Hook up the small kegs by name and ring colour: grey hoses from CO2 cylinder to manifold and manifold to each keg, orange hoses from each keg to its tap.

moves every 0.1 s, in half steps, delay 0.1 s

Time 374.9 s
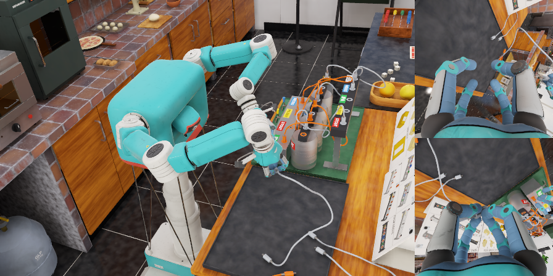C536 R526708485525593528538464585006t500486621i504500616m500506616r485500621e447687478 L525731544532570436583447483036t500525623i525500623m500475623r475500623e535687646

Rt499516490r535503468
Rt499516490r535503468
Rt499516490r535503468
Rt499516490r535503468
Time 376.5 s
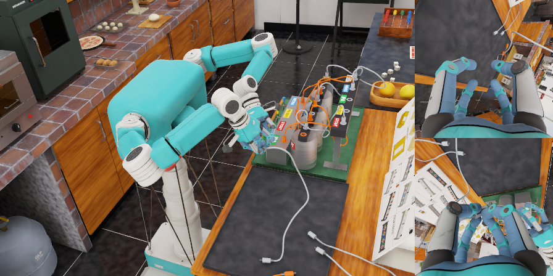C536 R517701504545589510500489599007t500486622i504500616m500506616r485500621e434685472 L525732547524570433581447474036t500525623i525500623m500475623r475500623e537687651

R465472570460468478500t499518489r534502469 L500500516501512501500
R466472571459470480500r534502469 L500500516500514500500
R466472571458470481500t499518488r534502469 L501500517500514500500
R466472571456472483500t499518488r534502469 L501500517501514501500
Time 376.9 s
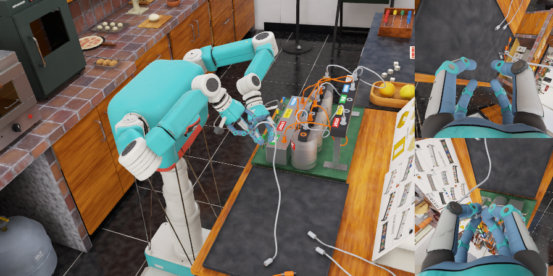C536 R509695521560580494475526593007t500486622i504500616m500506616r485500621e433678474 L525732551517571431578448465036t500525623i525500623m500475623r475500623e538689657

R467462567457474486500t499518489r534502470 L500500518501514501500
R470448561460478488500t499518489r534502470 L500500518500514500500
R480434544473484492500t499518489r534502470 L500502518500516500500
R490424520r534502470 L500502518499516501500
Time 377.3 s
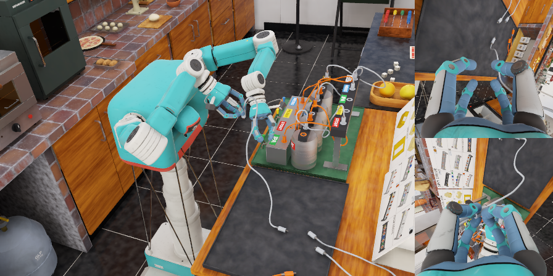C536 R504686533569571483465552578007t500486622i504500616m500506616r485500621e437671479 L525733554509571430575449458036t500525623i525500623m500475623r475500623e539689661

R497426503497498500500r533502470 L500500516499516501500
R499434499r533502470 L501500517500514500500
R499444501r533502470 L501502517500514500500
R499454501r533502470 L501504517499514501500
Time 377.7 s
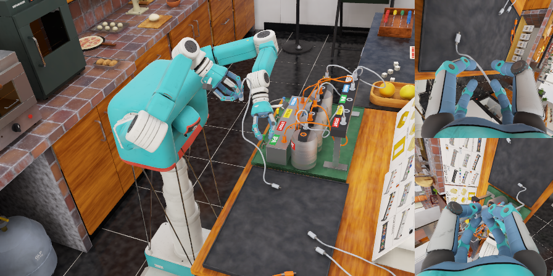C536 R504670534569570483464554576007t500486622i504500616m500506616r485500621e438663485 L525734558500571429569449449036t500525623i525500623m500475623r475500623e540692667

R499460501r533502470 L501506517499514501500
R499464501500502497500t499518488r533502470 L501508517499514501500
R497466500r533502470 L499512513499510501500
R497470500500500500500r533502470 L499518510500508500500
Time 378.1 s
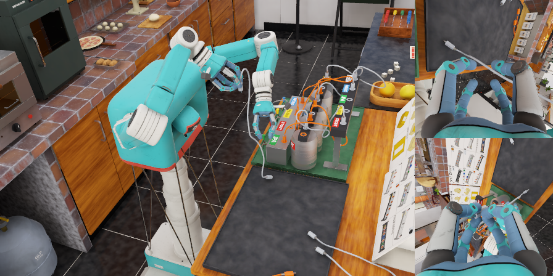C536 R504663534570570482465555576007t500486622i504500616m500506616r485500621e439661487 L526735561492570429565449443036t500525623i525500623m500475623r475500623e541694671

R497472500r533502470 L499520507500506500500
R499474501r533502470 L499518504e500504503
R499476501r533502470e492484509 L497516503500502500500e500504503
R499478501r533501470e486482506 L497514503
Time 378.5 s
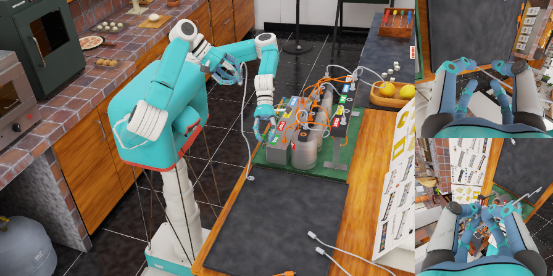C536 R504657534569570483464554576007t500486622i504500616m500506616r485500621e438658490 L526740563489570429563449441036t500525623i525500623m500475623r475500623e541697673

R497480500r533501470e488484505 L499514501
R497484500r533501471e490488505 L499512501
R497488500r533501471e493492505
Rr533501471 L497500500
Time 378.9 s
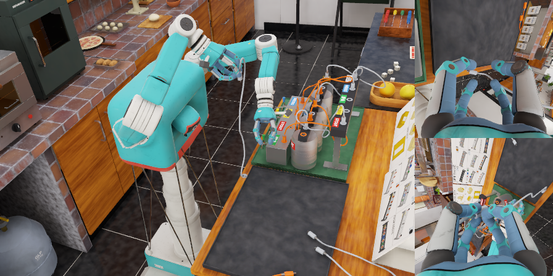C536 R504654534569570483464554576007t500486622i504500616m500506616r485500621e437655490 L526743563489570429563449441036t500525623i525500623m500475623r475500623e541699673

R499496501r533501471
hold
hold
hold
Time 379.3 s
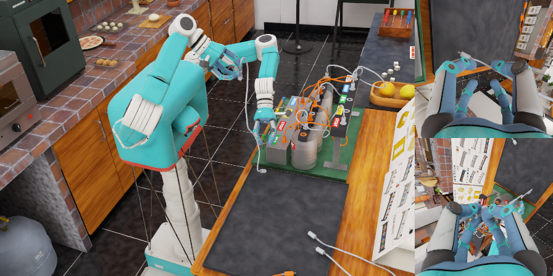C536 R504654534569570483464554576007t500486622i504500616m500506616r485500621e436655491 L526743563489570429563449441036t500525623i525500623m500475623r475500623e541699672

hold
R496496502
hold
hold
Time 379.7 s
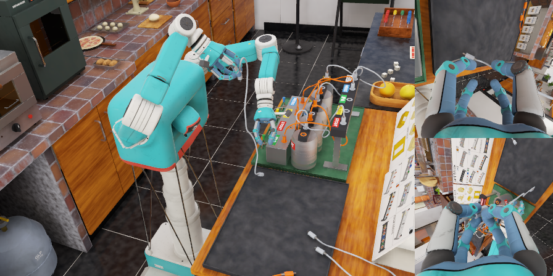C536 R503654534569570483464554576007t500486622i504500616m500506616r485500621e436655491 L526743563489570429563449441036t500525623i525500623m500475623r475500623e541699672

R497498500
hold
hold
hold
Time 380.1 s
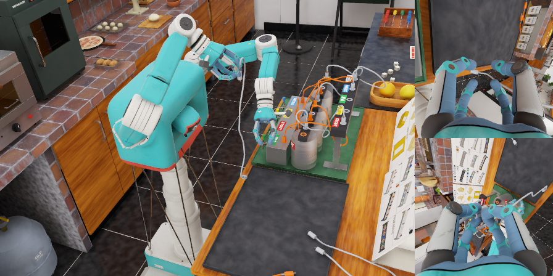C536 R503654534569570483464554576007t500486622i504500616m500506616r485500621e436655491 L526743563489570429563449441036t500525623i525500623m500475623r475500623e541699672

hold
hold
hold
hold
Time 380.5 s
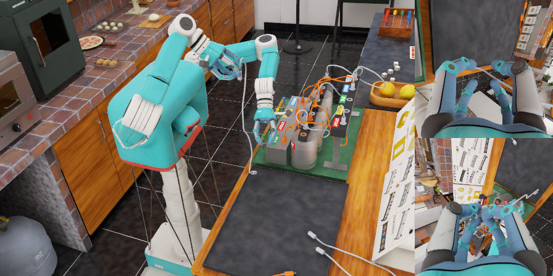C536 R503654534569570483464554576007t500486622i504500616m500506616r485500621e436655491 L526743563489570429563449441036t500525623i525500623m500475623r475500623e541699672

hold
Rt500519487
hold
hold
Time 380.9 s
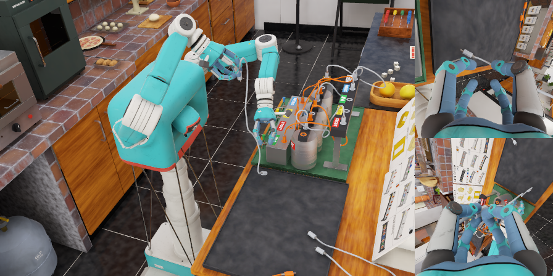C536 R503654534569570483464554576007t500486621i504500616m500506616r485500621e436655491 L526743563489570429563449441036t500525623i525500623m500475623r475500623e541699672

hold
hold
hold
hold
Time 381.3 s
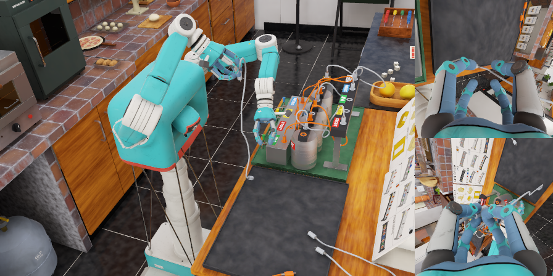C536 R503654534569570483464554576007t500486621i504500616m500506616r485500621e436655491 L526743563489570429563449441036t500525623i525500623m500475623r475500623e541699672

hold
hold
hold
hold
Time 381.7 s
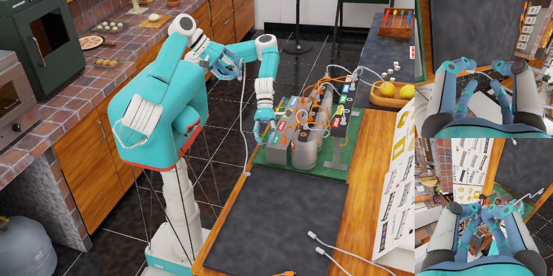C536 R503654534569570483464554576007t500486621i504500616m500506616r485500621e436655491 L526743563489570429563449441036t500525623i525500623m500475623r475500623e541699673

hold
hold
hold
hold
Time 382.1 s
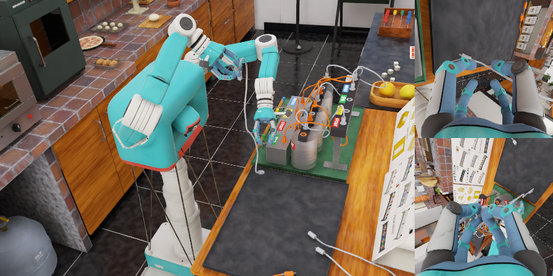C536 R503654534569570483464554576007t500486621i504500616m500506616r485500621e436655491 L526743563489570429563449441036t500525623i525500623m500475623r475500623e541699673

Rr533499472
hold
hold
hold
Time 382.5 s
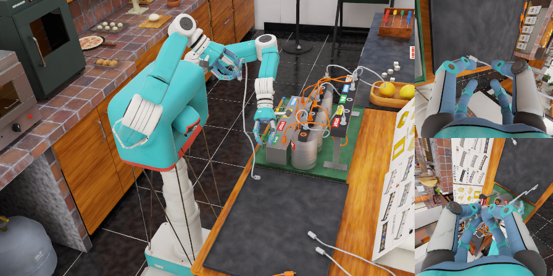C536 R503654534569570483464554576007t500486621i504500616m500506616r485500621e436655491 L526743563489570429563449441036t500525623i525500623m500475623r475500623e541699673

hold
hold
hold
hold
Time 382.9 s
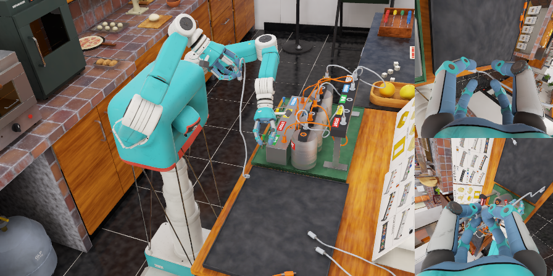C536 R503654534569570483464554576007t500486621i504500616m500506616r485500621e436655491 L526743563489570429563449441036t500525623i525500623m500475623r475500623e541699673

hold
hold
Rr532499473
hold
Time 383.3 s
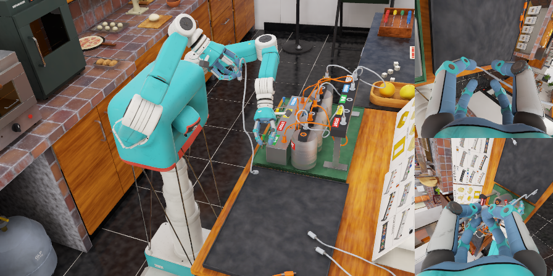C536 R503654534569570483464554576007t500486621i504500616m500506616r485500621e436655491 L526743563489570429563449441036t500525623i525500623m500475623r475500623e541699673

hold
Rr532499473
Rr532499473
Rr532499473
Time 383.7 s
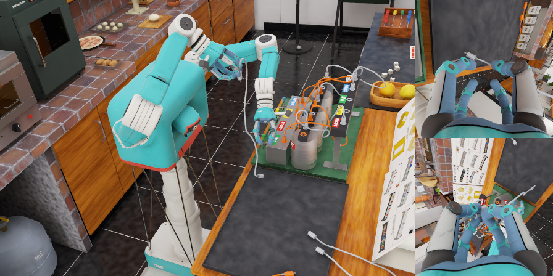C536 R503654534569570483464554576007t500486621i504500616m500506616r485500621e436655491 L526743563489570429563449441036t500525623i525500623m500475623r475500623e541699673

Rt500520487r532499473
Rr532499473
Rr532499473
R497500500r532498473
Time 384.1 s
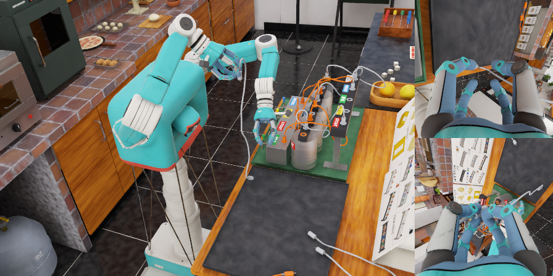C536 R503654534569570483464554576007t500486621i504500616m500506616r485500621e436655491 L526743563489570429563449441036t500525623i525500623m500475623r475500623e541699673

R497502500r532498473
R499504501r532498473
R499508501r532498473
R497510500r532498473
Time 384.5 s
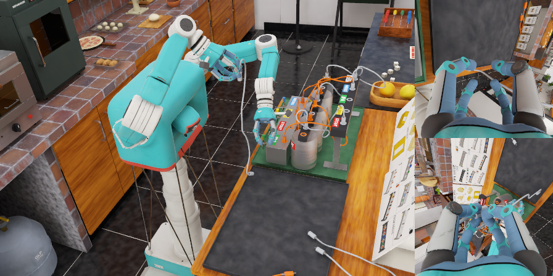C536 R504656534569570483464554576007t500486621i504500616m500506616r485500621e436656490 L526743563489570429563449441036t500525623i525500623m500475623r475500623e541699673

R497512500r532498473
R497512503r532498473
R497514503r532498473
R497516500r532498473
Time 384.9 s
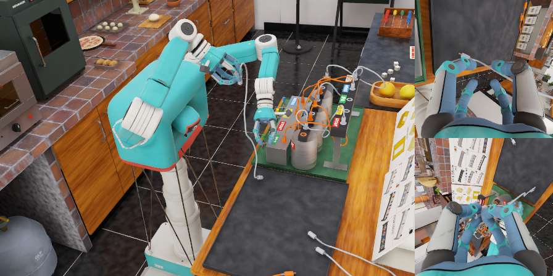C536 R503659534569570482464554576007t500486621i504500616m500506616r485500621e436657489 L526743563489570429563449441036t500525623i525500623m500475623r475500623e541699673

R497518500r532498473
R497518500r532498473
R497520500t501520486r532498473
R499520501r532498473
